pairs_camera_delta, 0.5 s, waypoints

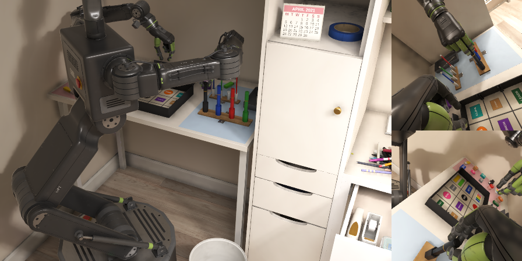R 40 -192 1873, 0 84 54, -93 -20 30, 6, tips 15 35 124, 24 56 125, 6 57 125, -10 42 57, -22 42 52. L -131 -312 1962, 1 84 54, -97 -13 22, 7, tips 15 -31 125, 15 -63 125, 6 -43 75, -10 -40 66, -22 -39 60. Base. Camera 1006, 0 -84 -55

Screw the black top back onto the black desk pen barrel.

R: position x=+1 y=+0 z=+0 rotation rx=+0.0 ry=-19.9 rz=-12.9 grip=+8 thumb thumb_x=+0 thumb_y=-5 thumb_z=+0 index index_x=+1 index_y=+4 index_z=+0 middle middle_x=+0 middle_y=+5 middle_z=+0 ring ring_x=+0 ring_y=+0 ring_z=+1 little little_x=+0 little_y=-1 little_z=+1 | L: position x=+0 y=+0 z=-1 rotation rx=+0.0 ry=+0.0 rz=+0.0 grip=+1 thumb thumb_x=-1 thumb_y=+0 thumb_z=+0 index index_x=+0 index_y=+0 index_z=+0 middle middle_x=+0 middle_y=+0 middle_z=+0 ring ring_x=+0 ring_y=+0 ring_z=+0 little little_x=+1 little_y=+0 little_z=+0 | base forward=+0 left=+0 turn_left=+0.0
